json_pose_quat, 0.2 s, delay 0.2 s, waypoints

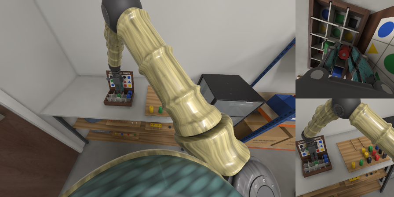R 841 -78 74, -7 4 -100, 88 -47 -8, 35. Base. Head -24 46. Camera 124 -33 661, 64 -28 -72, -41 -91 0
{"arm": {"position": [0.841, -0.078, 0.074], "rotation": [0.035, -0.857, -0.514, 0.021], "gripper": 0.035}, "base": [0.000, 0.000, 0.000], "head": [-0.418, 0.799]}

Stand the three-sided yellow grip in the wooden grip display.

{"arm": {"position": [0.841, -0.083, 0.095], "rotation": [0.032, -0.857, -0.514, 0.018], "gripper": 0.044}, "base": [0.000, 0.000, 0.001], "head": [-0.408, 0.798]}
